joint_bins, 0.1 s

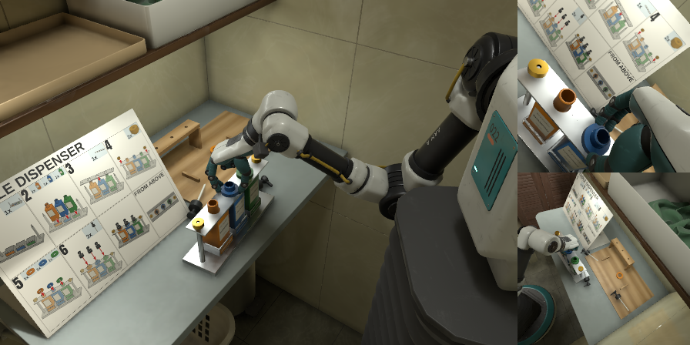R joints 10 10 116 7 -89 10, 469 -277 139, 0 2 -100, 100 -9 0, 35, tips 15 20 125, 24 71 126, 6 70 125, -10 43 56, -22 42 51. Torso joints 450. Base. Camera 339 487 808, 6 -77 -63, -100 -8 0

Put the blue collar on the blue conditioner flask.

128 128 128 128 128 128 57 128 122 129 129 130 129 128 130 129 128 128 128 128 128 128 128 128 128 128
